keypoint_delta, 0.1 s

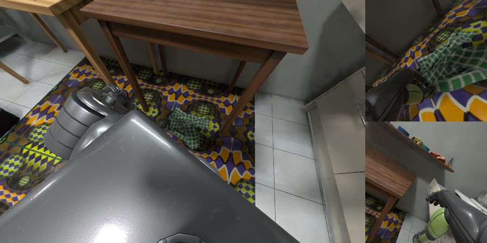R 392 83 152, 6 91 42, 34 -41 85, 90, tips 15 -6 124, 21 99 125, 4 99 125, -13 100 122, -28 98 106. L -119 852 394, -2 100 -1, -34 -1 -94, 0, tips 21 -54 121, 20 -69 125, 4 -43 122, -13 -54 121, -28 -56 109. Base. Head 40 62. Camera 958, 0 88 47, 100 0 0

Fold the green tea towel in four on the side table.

R500500500499502496502498504t501499500m500500500r500499500l500501500 L499472500500501499500501499t498481489i500515496m501502498r500500500 B500500500 E500500
